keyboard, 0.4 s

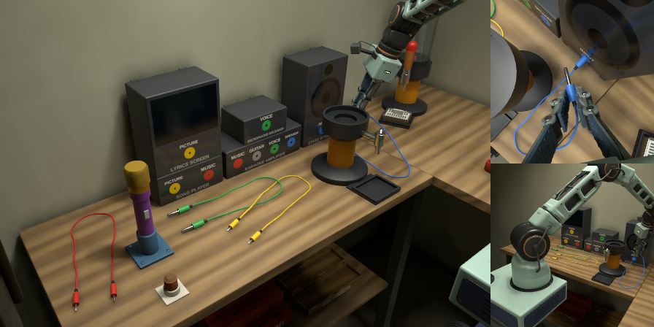R 314 543 1140, -31 95 10, -7 -13 99, 14. Base. Camera 671, 0 53 85, 100 1 0

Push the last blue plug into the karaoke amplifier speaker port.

> a80 r49 s16 i7 q5 j1 x7
